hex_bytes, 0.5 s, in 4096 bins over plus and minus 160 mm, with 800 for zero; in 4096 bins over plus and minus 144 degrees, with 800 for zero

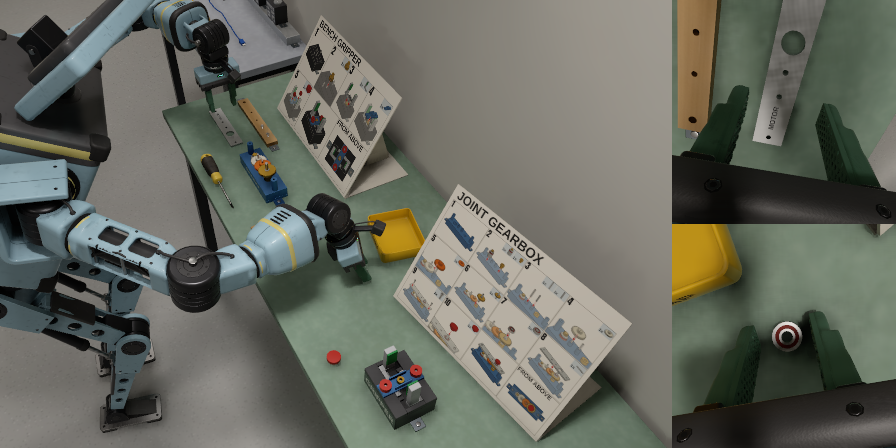R 61 1167 934, 38 92 4, 14 -1 -99, 38. L -316 1096 1460, 1 100 0, -88 1 -48, 52. Base. Camera 1184, 0 74 68, 100 0 0

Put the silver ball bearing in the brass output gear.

8008018008038007FAFFC7E98038107FD7FD801873800800800
